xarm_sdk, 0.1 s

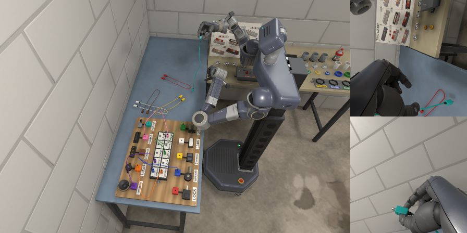R 402 -168 561, 37 88 -30, 90 -26 35, 3, tips 16 33 124, 16 58 125, 7 45 63, -10 43 56, -22 41 51. L 327 -179 241, 56 -26 -79, 43 90 0, 19, tips 15 -23 124, 15 -70 126, 6 -44 74, -10 -40 66, -22 -39 59. Base. Camera 413 996 1289, 7 -61 -79, -99 -12 0
right.set_servo_cartesian([402.2, -168.5, 561.2, 130.3, -62.6, 120.3])
right.set_gripper_position(27)
right.move_thumb(16.3, 33.1, 124.5)
right.move_index(15.9, 57.6, 125.3)
right.move_middle(6.7, 44.8, 63.0)
right.move_ring(-9.9, 43.2, 55.9)
right.move_little(-21.6, 41.5, 51.0)
left.set_servo_cartesian([327.0, -178.9, 240.5, -179.9, 38.1, 154.9])
left.set_gripper_position(166)
left.move_thumb(14.9, -23.3, 124.2)
left.move_index(15.1, -70.2, 125.6)
left.move_middle(6.4, -43.7, 74.0)
left.move_ring(-9.7, -39.8, 66.0)
left.move_little(-21.5, -39.0, 59.0)
base.move(0.0, 0.0, 0.0)

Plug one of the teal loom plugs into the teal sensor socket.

right.set_servo_cartesian([402.3, -168.6, 561.1, 130.3, -62.6, 120.3])
right.set_gripper_position(1)
right.move_thumb(17.2, 41.5, 122.2)
right.move_index(16.9, 49.4, 122.5)
right.move_middle(6.6, 44.9, 63.2)
right.move_ring(-10.0, 43.5, 55.7)
right.move_little(-21.0, 40.7, 51.6)
left.set_servo_cartesian([327.1, -179.1, 240.5, -179.9, 38.1, 154.9])
left.set_gripper_position(164)
left.move_thumb(15.1, -23.1, 124.2)
left.move_index(15.0, -69.9, 125.5)
left.move_middle(6.3, -43.6, 73.3)
left.move_ring(-9.7, -39.8, 66.1)
left.move_little(-21.3, -39.0, 59.1)
base.move(-0.1, -0.2, 0.0)
